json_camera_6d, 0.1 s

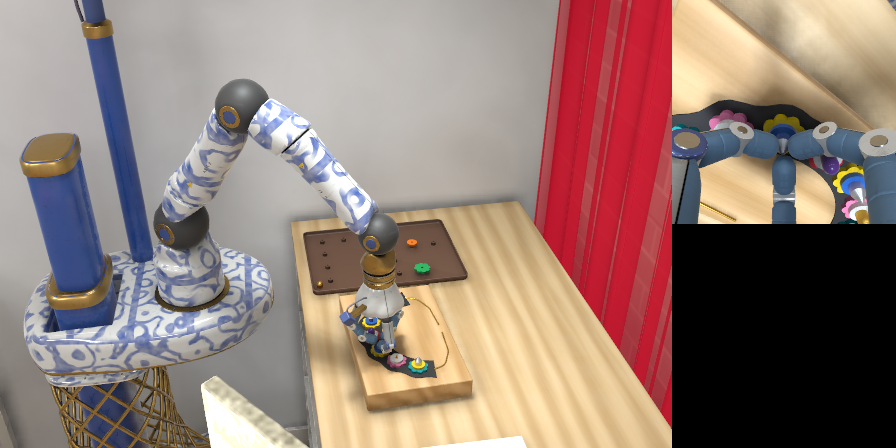R 86 232 1483, 4 85 52, -30 -49 82, 10, tips 0 -13 132, 11 6 132, -11 6 132. Base. Camera 1871, -4 -86 -52
{"arm": {"position": [0.086, 0.232, 1.483], "rotation": [-0.954, 0.190, -0.230, -0.295, -0.485, 0.823], "gripper": 0.010, "thumb": [0.000, -0.013, 0.132], "index": [0.011, 0.006, 0.132], "middle": [-0.011, 0.006, 0.132]}, "base": [0.000, 0.000, 0.000]}

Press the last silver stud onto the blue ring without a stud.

{"arm": {"position": [0.082, 0.217, 1.480], "rotation": [-0.954, 0.190, -0.230, -0.295, -0.485, 0.823], "gripper": 0.016, "thumb": [0.000, -0.016, 0.132], "index": [0.013, 0.007, 0.132], "middle": [-0.013, 0.008, 0.132]}, "base": [0.000, 0.000, 0.000]}
